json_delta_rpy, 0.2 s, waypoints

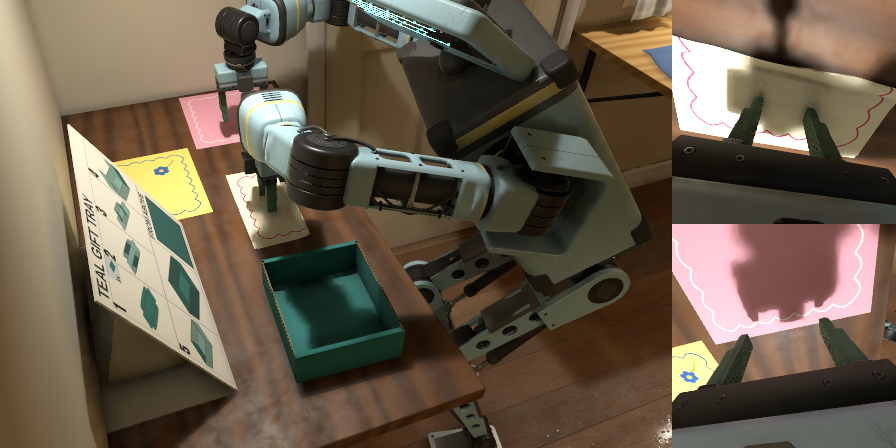R 553 -300 63, 0 0 -100, -97 -26 0, 81. L 505 -35 16, 0 1 -100, -26 97 1, 49. Base. Camera 473 998 823, -8 -76 -65, -100 9 2

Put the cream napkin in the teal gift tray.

{"right": {"position": {"x": 0.0, "y": 0.3, "z": -0.3}}, "left": {"position": {"x": 0.1, "y": -0.3, "z": -3.5}, "rotation": {"roll": -0.1, "pitch": -0.1, "yaw": 0.0}}, "base": {"forward": -0.1, "left": 0.1, "turn_left": 0.0}}
